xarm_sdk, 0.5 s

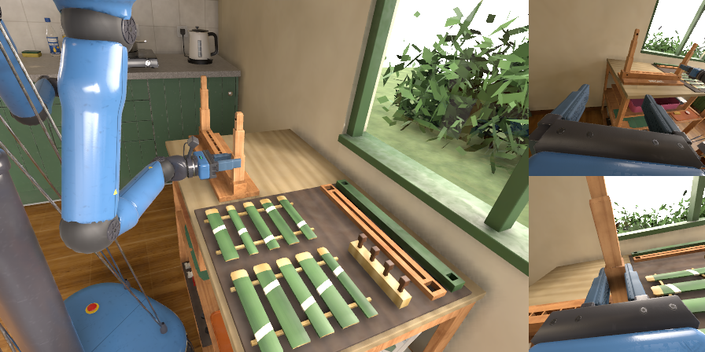R 406 -301 131, 77 -64 0, -64 -77 0, 29. L 527 418 168, 54 -83 -14, -84 -55 0, 94. Base. Camera -319 -737 589, 78 35 -52, 45 -89 7
right.set_servo_cartesian([406.4, -300.9, 131.2, 141.6, -89.7, -1.3])
right.set_gripper_position(264)
left.set_servo_cartesian([527.3, 418.2, 168.4, 179.4, -81.8, -56.3])
left.set_gripper_position(850)
base.move(0.0, 0.0, 0.0)

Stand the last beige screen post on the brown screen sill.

right.set_servo_cartesian([406.4, -300.7, 128.9, 152.3, -89.8, -12.0])
right.set_gripper_position(382)
left.set_servo_cartesian([527.3, 418.4, 168.4, 179.4, -81.8, -56.4])
base.move(0.0, 0.1, 0.0)
